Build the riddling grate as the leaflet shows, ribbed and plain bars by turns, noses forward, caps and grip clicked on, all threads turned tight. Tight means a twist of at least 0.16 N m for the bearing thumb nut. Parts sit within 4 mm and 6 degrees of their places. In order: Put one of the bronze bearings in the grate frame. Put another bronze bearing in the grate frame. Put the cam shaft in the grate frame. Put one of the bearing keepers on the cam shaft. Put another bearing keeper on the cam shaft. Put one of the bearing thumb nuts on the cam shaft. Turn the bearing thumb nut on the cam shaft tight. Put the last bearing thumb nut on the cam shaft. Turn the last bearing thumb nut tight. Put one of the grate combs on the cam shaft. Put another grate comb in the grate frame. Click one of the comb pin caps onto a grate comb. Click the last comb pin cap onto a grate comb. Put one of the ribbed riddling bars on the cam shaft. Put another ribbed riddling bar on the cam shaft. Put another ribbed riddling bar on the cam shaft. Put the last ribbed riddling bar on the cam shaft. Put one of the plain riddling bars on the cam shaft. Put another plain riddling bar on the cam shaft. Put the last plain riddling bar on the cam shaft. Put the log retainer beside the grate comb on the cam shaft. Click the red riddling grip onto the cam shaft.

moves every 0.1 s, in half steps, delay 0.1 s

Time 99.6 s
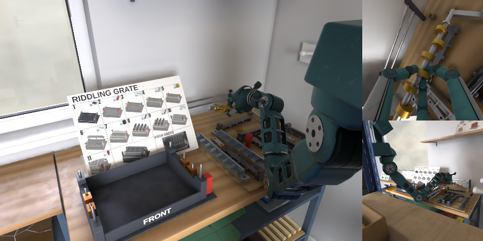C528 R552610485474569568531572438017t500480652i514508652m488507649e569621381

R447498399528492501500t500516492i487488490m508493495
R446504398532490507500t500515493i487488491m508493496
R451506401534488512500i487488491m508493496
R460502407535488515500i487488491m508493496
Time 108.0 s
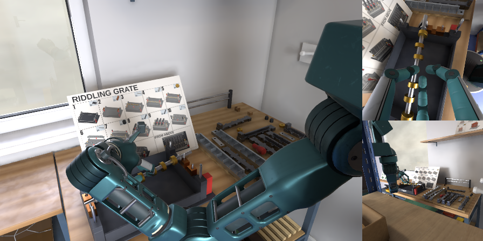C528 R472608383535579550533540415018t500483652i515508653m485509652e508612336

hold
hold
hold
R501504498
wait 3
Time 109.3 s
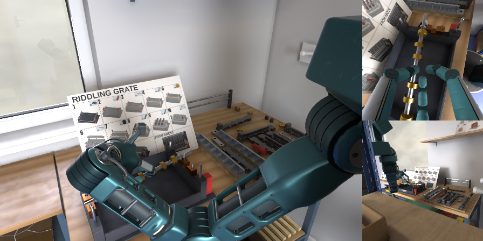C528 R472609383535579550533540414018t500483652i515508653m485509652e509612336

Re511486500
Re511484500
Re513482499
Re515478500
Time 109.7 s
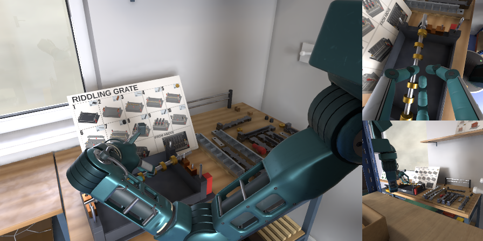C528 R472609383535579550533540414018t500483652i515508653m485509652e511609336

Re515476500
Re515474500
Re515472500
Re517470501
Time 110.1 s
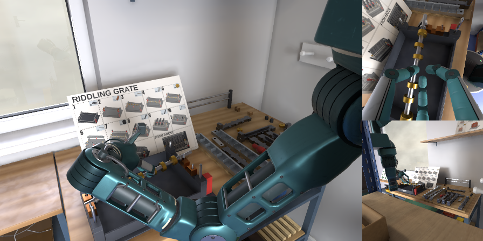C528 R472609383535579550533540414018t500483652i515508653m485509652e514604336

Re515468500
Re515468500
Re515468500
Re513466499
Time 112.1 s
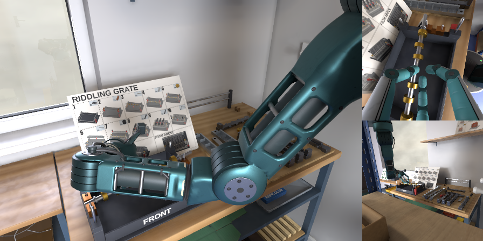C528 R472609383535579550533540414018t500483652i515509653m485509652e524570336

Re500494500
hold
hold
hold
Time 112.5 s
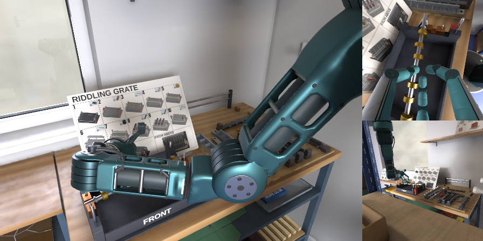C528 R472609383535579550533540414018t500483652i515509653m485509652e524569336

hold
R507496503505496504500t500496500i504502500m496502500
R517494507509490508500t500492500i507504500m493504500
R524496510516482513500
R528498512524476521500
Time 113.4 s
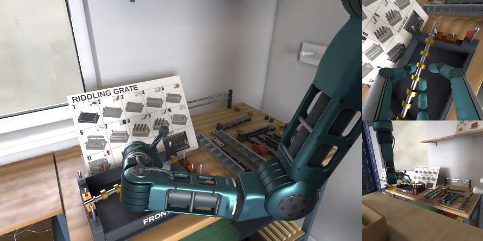C528 R479608387504569572540565435034t500475652i522512653m478513653e549579334

R536504518531464535500
R532506516527468533500
R527508514522472529500
R523512512519476526500
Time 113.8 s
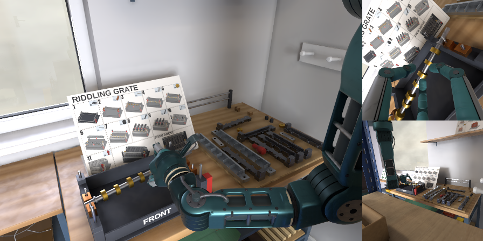C528 R485607391469548582533586462034t500475652i522513653m478513653e573580333

R519512511518478525500
R518512510517480522500
R514514508514484519500
R508516506509488515500
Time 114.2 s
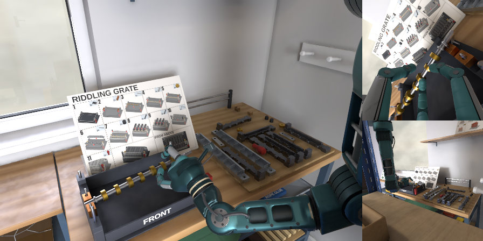C528 R489609393449531580523595478034t500475652i522513653m478513653e581579331

R502520505505492509500
R498522506
R496514505
hold
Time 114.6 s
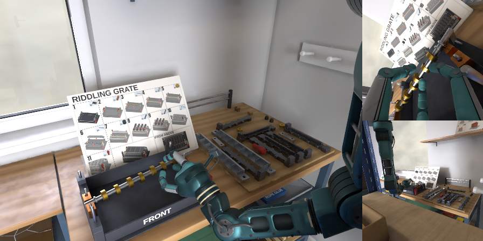C528 R490613394442523578517597484034t500475652i522513653m478513653e578580330

R500500500
hold
R500500500t500499500i501501500m499500500
R496504505500502500500
R492508508500504500500
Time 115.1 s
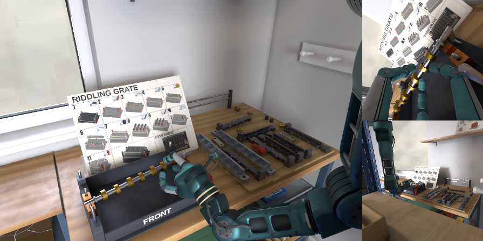C528 R489614394442524578517597483035t500474652i522513653m478513653e578580330

R489512511503508499500
R486514512503510497500
R484512517
R487508520
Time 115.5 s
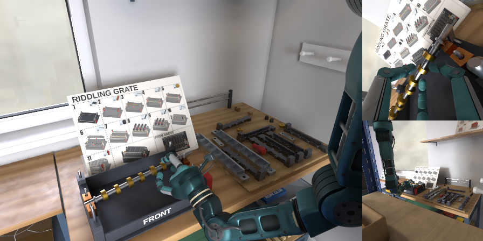C528 R487616397447523582517597484036t500474652i523513653m478513653e572580332

R489506519
R493504512
hold
R499500502
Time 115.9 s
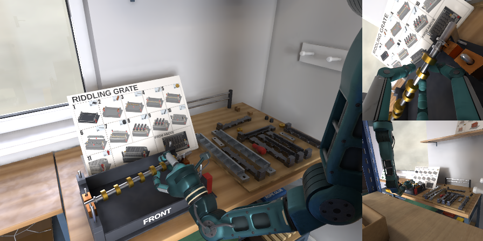C528 R485618400447523582517597484036t500474652i523513653m477513653e568580333

hold
Rt500505500i495497500m505497500
Rt500511500i490494500m510494500
Rt500512500i489494500m510494500
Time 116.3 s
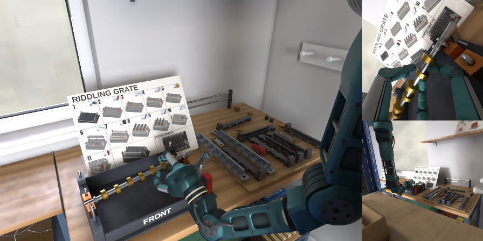C528 R485618400447523582517597484032t500476652i521512653m479512653e568580333

Rt500506498i491495496m509495496
Rt500515491i480489487m520489487
Rt500524485i471483477m529483477
R498496499500500500500t500525485i472484478m528484478
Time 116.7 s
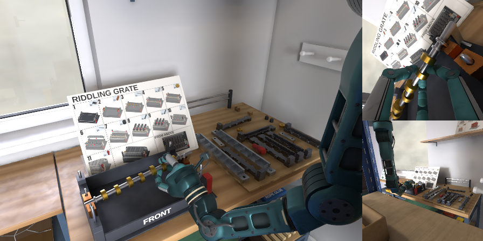C528 R485618400447523582518597484019t500479653i514508651m486508651e568580333

R501494498t500527484i475485481
Ri476486482m525486482
hold
hold
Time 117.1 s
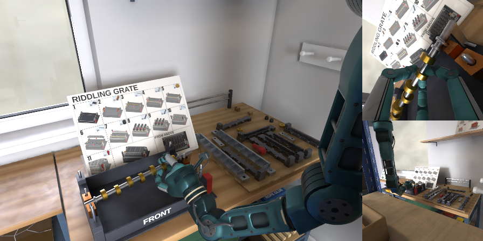C528 R485618400447524582518597483016t500480652i512507649m488507649e567580334

R501492498501500498500
R501492498500500496500
R501492498496500494500
R500492500492500492500
R502492501489500489500i477485483m524485482
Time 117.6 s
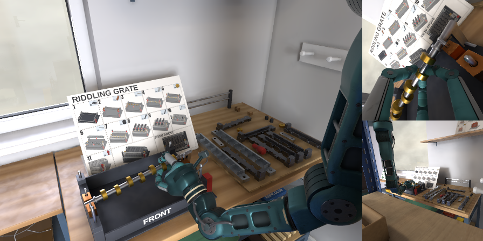C528 R485618400448526581520596482016t500480652i512507649m488507649e569580333

R502490501487500486500i477485483m524485482
R503490499483502484500i477485483m524484482
R502490501482502481500t500527484i477485483m523484482
R502492501480502481500i477485483m523484482
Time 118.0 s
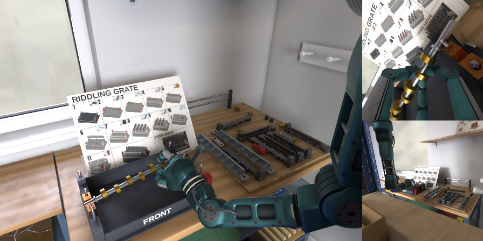C528 R485617401452539578529591472016t500480652i512507649m488507649e574580331

R502490501478502480500i477485483m523484482
R500490500478502480500i478485483m523484482
R500490500478502480500i478484483m523484482
R500490500479502482500i478484483m523484482
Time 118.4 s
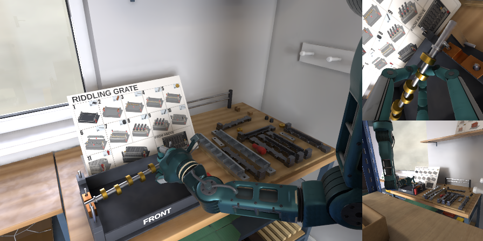C528 R485616400460558571540581457016t500480652i512507649m488507649e575580331

R500490500479502482500i478484483m523483482
R500492500478502480500t500527483i478484483m523483482
R500492500476502479500i478484483m522483482
R500490500476502479500i478484483m522483482
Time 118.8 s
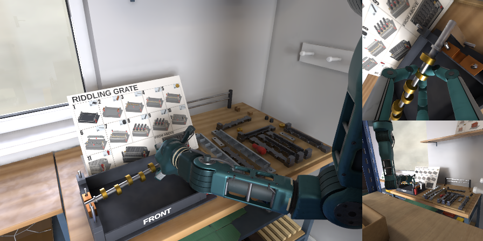C528 R485616400469573561549567444016t500480652i512507649m488507649e573580331

R499490502477502477500i478484484m522483483
R497492501477502477500i479484484m522483483
R497490501475504478500i479484484m522483483
R500490500475504478500i478483483m522483483
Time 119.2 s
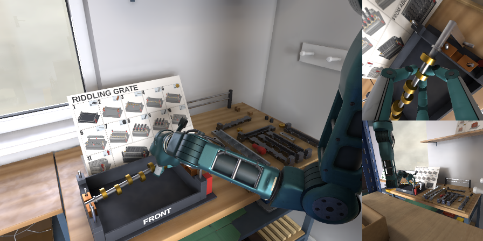C528 R485615400483586547556548433016t500479652i512507650m488507649e565580334

R498490499475502478500i479483483m522482483
R497490501475502478500i479483483m522482483
R497490501476504479500i479483483m522482483
R497490501476504479500i479483484m521482483
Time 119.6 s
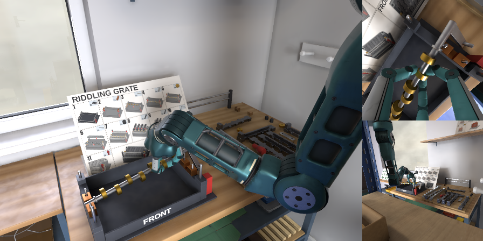C528 R485615400498595530560526424016t500479652i512507650m488507650e554579340

R497492501475504478500i479483484m521482483
R497490501474504480500i479483484m521482483
R497490501474504480500i479483484m521482483
R497490501475504478500i479483483m521482483
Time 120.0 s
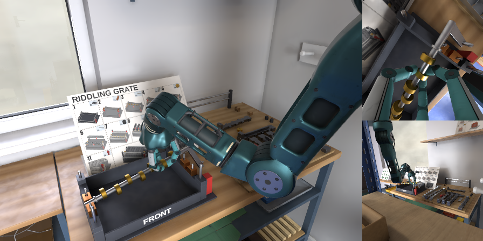C528 R485614400513598512559502420016t500479652i512507650m488507650e543576347

R499490502476504479500t500528483i480483483m521482483
R499492502476506481500i480483483m521482483
R499492502476504481500i480483484m521482483
R499492502479504482500i480483484m521482483
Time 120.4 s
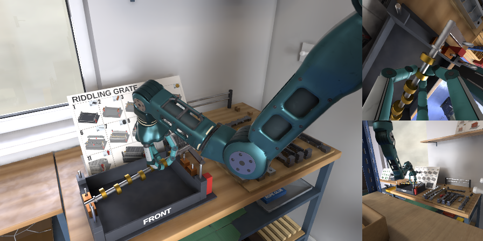C528 R485613400527596494555479419016t500479652i512507650m488507650e533571355

R500492500482504486500i480483484m521482483
R500492500483504488500i480483484m520482483
R497492501487502490500i481483484m520482483
R499494502489502491500i481483484m520482483
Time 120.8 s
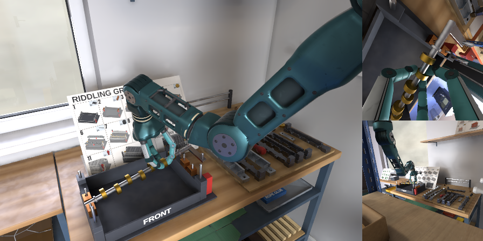C528 R485612399537590479550462422016t500479652i512507650m488507650e526565361

R500494500491502492500i481483484m520482483
R500490500i481483485m520481484
Ri481483485m520481484
Ri481483485m520481484
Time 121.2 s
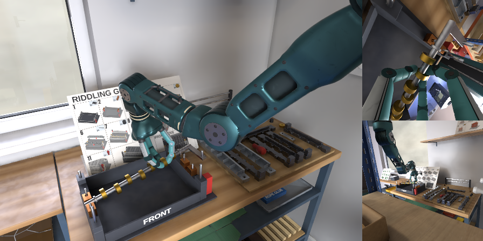C528 R485612399542586473546454424016t500479652i512507650m488507650e523562364

Ri481483485m520481484
Ri481483485m520481484
R501496498500502500500i482483485m519481484
R502496494499504497500i482483485m519481484
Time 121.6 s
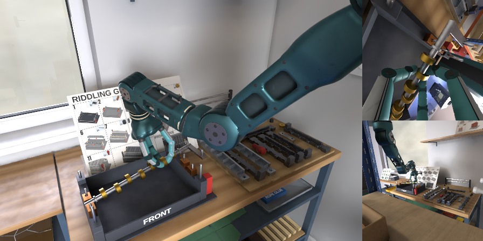C528 R485611399542587473546454424016t500479652i512507650m488507650e523562364

R507494490497506497500i482483485m519481484
R507494488497506497500i482483485m519481484
R508496486495508496500i482483485m519481484
R510498482493510497500i482483486m519481484
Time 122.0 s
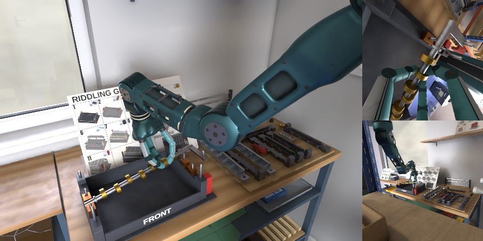C528 R486611398543585470543452423016t500479652i512507650m488507650e523562364

R509502484492510499500i482483485m519481484
R510508487492510503500i483482485m519481484
R508512492491506505500t500529482i483482485m519481484
R503514497493502506500i483482485m518481484
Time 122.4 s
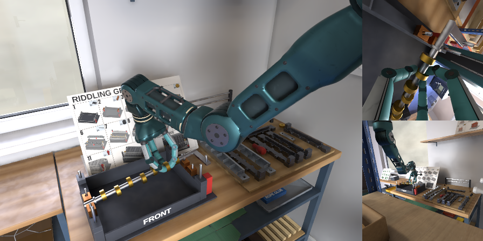C528 R488613394541583463537447423016t500479652i512507650m488507650e524563364

R502510501495500507500i483482486m518481484
R501508498496500505500i483482486m518480484
Ri483482486m518480484
Ri483482486m518480484
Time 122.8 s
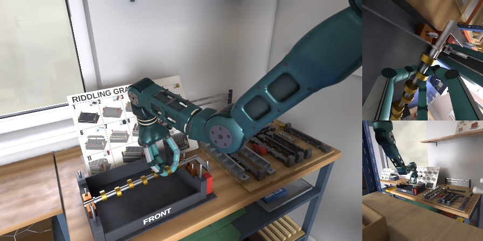C528 R488616394537583458538446425016t500479652i512507650m488507650e526564365

Ri483482486m518480485
Ri484482486m518480485
Ri484482486m518480485
Ri484482486m517480485
R500498500499500502500i484482486m517480485
R499500502498500506500i484482487m517480485
R501502503499498508500i484482487m517480485
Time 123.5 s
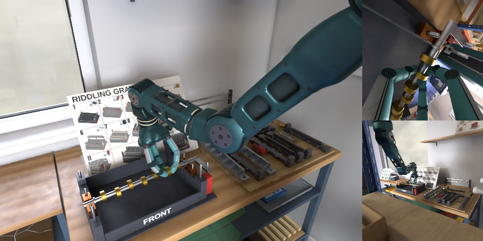C528 R488616394537583458538445425016t500479652i512507650m488507650e526564365

R501502503499498508500i484482487m517480485
R502504501i485482487m517480485
R502504501498500504500i485482487m517480485
R500506500i485482487m517480485
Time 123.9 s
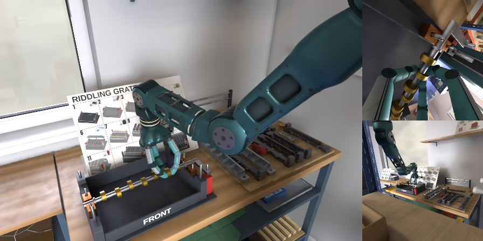C528 R488618394533584457541446426016t500479652i512507650m488507650e528565365

R500506500i485482487m517480485
R500504500i485482487m516480485
Ri485482487m516480485
Ri485482487m516480485
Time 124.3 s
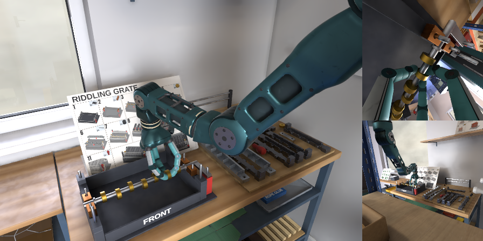C528 R488619394532584457541446426016t500479652i512507650m488507650e528565365

Ri485482488m516480486
Ri485482488m516480486
R500496500i485482488m516479486
Ri486482488m516479486
Ri486482488m516479486
Ri486481488m516479486
R500496500i486481488m516479486
Ri486481488m515479486
Ri486481488m515479486
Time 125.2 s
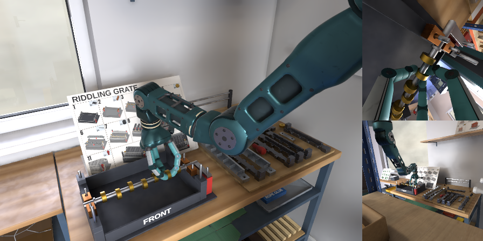C528 R488619394533584457541446427016t500479652i512507650m488507650e528565365

Ri486481488m515479486
R500500500t500522488i489487492m512486491
Rt500507497i497496498m503495498
Rt500499500i501500500m499500500
Rt500499500
Rt500499500i501501500m499501500
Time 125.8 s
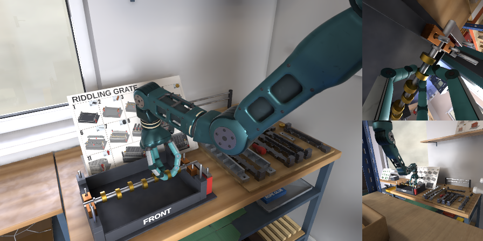C528 R488619394532584457541446426019t500477652i513508650m487508650e528565365

Rt500499500i502501500m498501500
Rt500497500i503502500m497502500
Rt500497499
Rt500499499
Rt500502500
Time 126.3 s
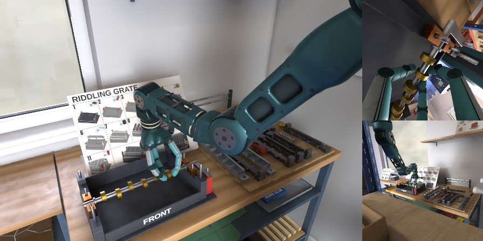C528 R488619394532584457541446427026t500474652i516509650m484509650e528565365

R500496500
R495488507t500502500
R492476514t500500501i505503502m496503502
R498456521500504500500
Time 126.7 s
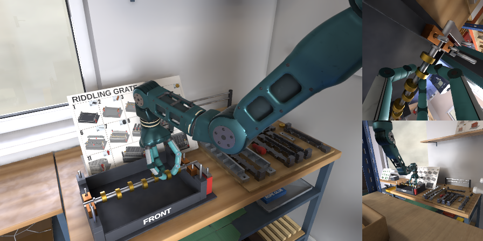C528 R488618395532584457541446427025t500476652i517510650m483510650e528564365

R510442528502512501500i504502502
R534442547504526502500
R555450565506540502500
R563466577506552502500
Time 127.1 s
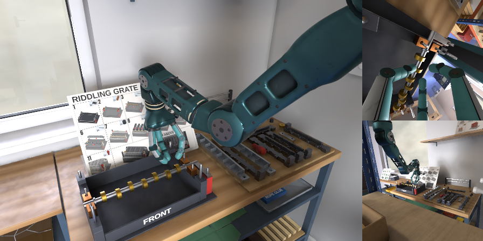C528 R491607403526585455532448421032t500475653i521512653m479512652e528563369

R561478581506560502500
R554488577508564501500
R546494574509564499500
R541496567509562499500
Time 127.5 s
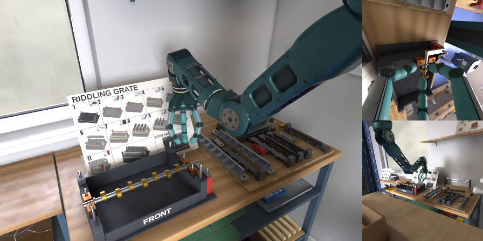C528 R503603419503588453496453412032t500475653i521512653m479512652e535562377

R539496562509564499500
R536498559510564498500
R533500555510564498500
R531500555510562498500
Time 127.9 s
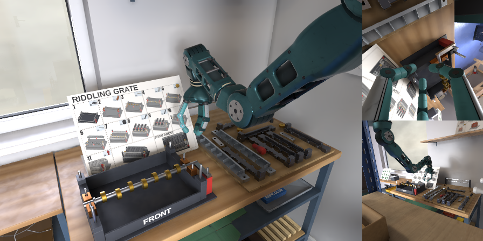C528 R510602432484591461456458420032t500475653i521512653m479512652e541560383

R531500555508564497500
R529500554509564495500
R530500552509564495500
R530498552508564497500
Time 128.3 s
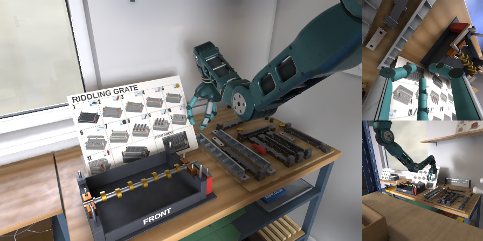C528 R516602444471593478424464446032t500475653i521512653m479512652e544558387

R531500550506564496500
R532500548506564496500
R530500548506564496500
R530498548504564495500
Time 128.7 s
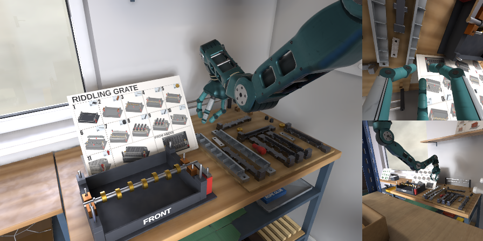C528 R523603455467594496407467485032t500475653i521512653m479512652e546554392

R529498545503564497500
R531500544503564497500
R531500539503564499500
R532498538503564499500
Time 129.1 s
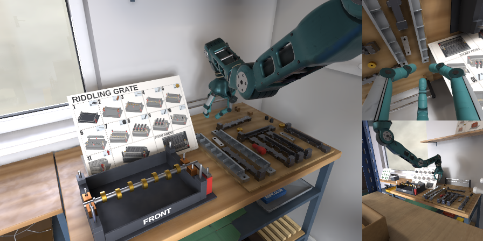C528 R529603464472595513409469528032t500475653i521512653m479512652e547548398

R533500536502566501500
R532500533501566503500
R532500531501566503500
R534498528500564504500
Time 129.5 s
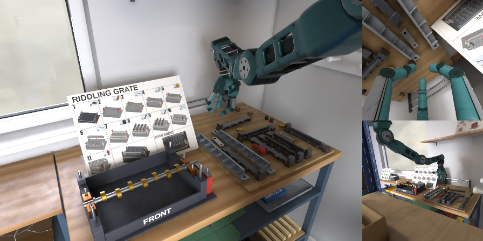C528 R536603472480595525432468566032t500475653i521512653m479512652e550541404

R535498526499564506500
R536500522501564509500
R537500520500564511500
R537500516499562513500
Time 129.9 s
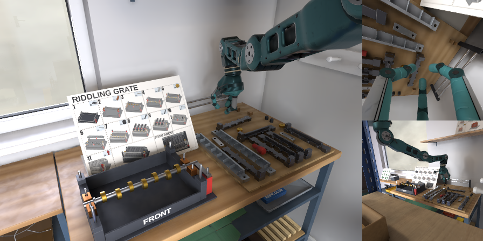C528 R543603477489594533470466589032t500475653i521512653m479512652e554534409

R538498514499562513500
R537500509496562514500
R538500508496564515500
R539500506495562517500
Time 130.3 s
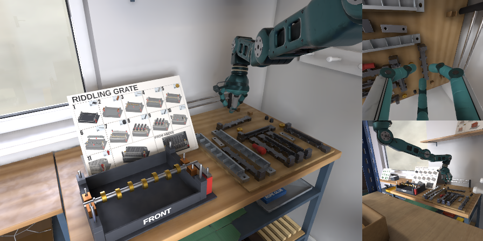C528 R551602480496594534516467593032t500475653i521512653m479512652e560530412

R540500504494560519500
R540500502491560520500
R540500498489560519500
R540498498488560519500
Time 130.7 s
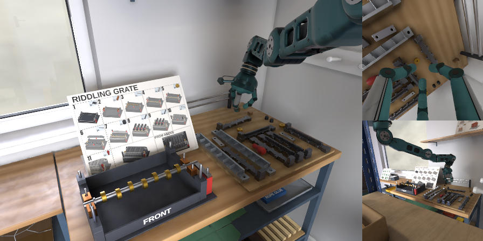C528 R559602480498595531558476578032t500475653i521512653m479512652e568530412

R537500496488554519500
R523500497493534512500
hold
R500500500
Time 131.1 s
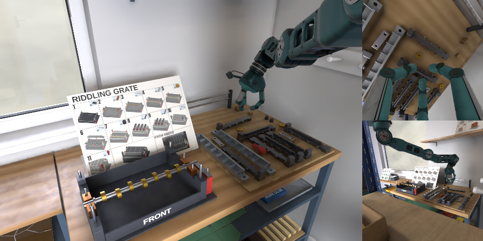C528 R566602480497597525582488557032t500475653i521512653m479512652e575531411

hold
hold
R517500496494524508500
R534500493488548517500
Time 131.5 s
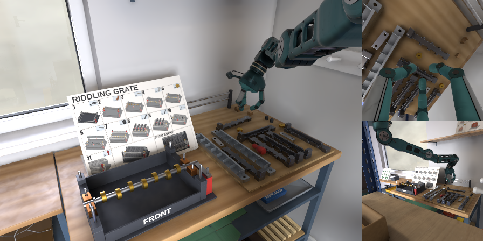C528 R566602480497597525582489556032t500475653i521512653m479512652e575531411

R543500490488560519500
R543500490489560519500
R542500488489562519500
R542500488492562518500
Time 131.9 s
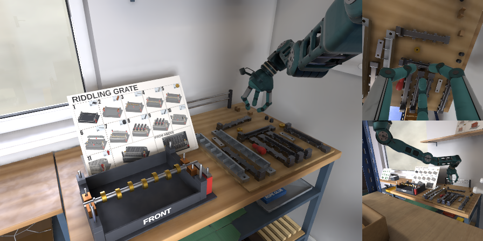C528 R574602477492598518598505517032t500475653i521512653m479512652e581537407

R543502486493562517500
R546502485493562517500
R549502486493562517500
R554502486496562515500
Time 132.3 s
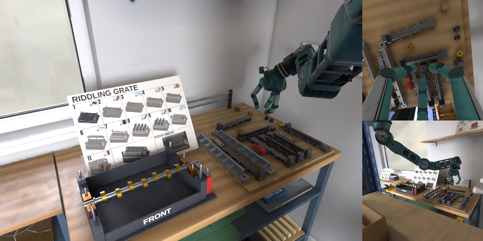C528 R583602475488598517594517472032t500475653i521512653m479512652e586548398

R559506484496562514500
R563510486497562512500
R574518490496562509500
R581530493496558509500
